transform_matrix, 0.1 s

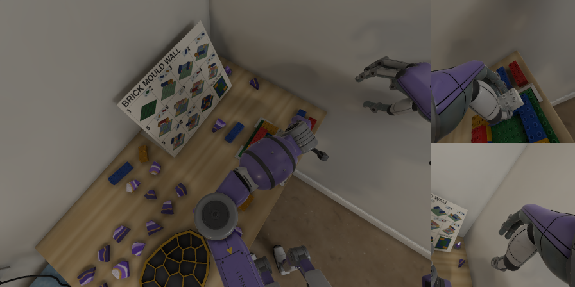R 540 -139 398, 57 10 -82, 80 15 58, 46, tips 15 16 124, 24 77 125, 7 78 125, -10 40 66. L 569 -95 88, 0 1 -100, -71 71 1, 25, tips 15 -27 124, 24 -67 125, 7 -67 125, -11 -43 56. Base. Camera 372 239 769, 35 -7 -94, -26 -97 -2
right matrix: -0.180 0.802 0.569 0.540 0.984 0.148 0.102 -0.139 -0.003 0.578 -0.816 0.398; gripper: 0.046; thumb: 0.015 0.016 0.124; index: 0.024 0.077 0.125; middle: 0.007 0.078 0.125; ring: -0.010 0.040 0.066
left matrix: -0.706 -0.709 -0.005 0.569 -0.709 0.706 0.010 -0.095 -0.004 0.011 -1.000 0.088; gripper: 0.025; thumb: 0.015 -0.027 0.124; index: 0.024 -0.067 0.125; middle: 0.007 -0.067 0.125; ring: -0.011 -0.043 0.056
base: 0.000 0.000 0.000

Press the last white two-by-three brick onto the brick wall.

right matrix: -0.181 0.802 0.570 0.539 0.984 0.149 0.103 -0.139 -0.002 0.579 -0.815 0.398
left matrix: -0.752 -0.660 0.001 0.573 -0.660 0.752 -0.001 -0.111 0.000 -0.001 -1.000 0.063; gripper: 0.010; thumb: 0.019 -0.062 0.110; index: 0.021 -0.050 0.119; middle: 0.006 -0.048 0.117; ring: -0.010 -0.042 0.056
